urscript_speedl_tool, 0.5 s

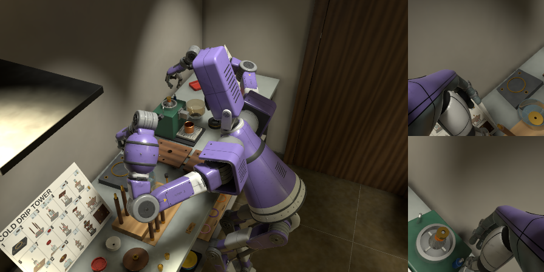R -155 1048 1707, 0 100 0, -99 0 15, 20, tips 15 29 124, 24 65 126, 7 64 125, -10 40 66. L -274 929 1039, 0 100 0, 85 0 -53, 43, tips 15 -18 124, 24 -75 126, 6 -76 125, -10 -40 66. Base. Camera 1313, 0 64 77, 100 -1 0

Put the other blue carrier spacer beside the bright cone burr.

speedl(in_tool([-0.092, -0.004, 0.163, 0.18, 0.10, -0.22]), a=5) # right
rq_move(190) # right
set_thumb([-0.001, -0.004, 0.000]) # right
set_index([0.000, 0.004, 0.000]) # right
set_middle([0.000, 0.006, -0.002]) # right
set_ring([0.000, 0.000, 0.000]) # right
speedl(in_tool([0.000, 0.000, 0.000, 0.00, 0.00, 0.00]), a=5) # left
rq_move(143) # left
set_thumb([0.000, 0.000, 0.000]) # left
set_index([0.000, 0.000, 0.000]) # left
set_middle([0.000, 0.000, 0.000]) # left
set_ring([0.000, 0.000, 0.000]) # left
set_base([0.000, 0.000, 0.000])
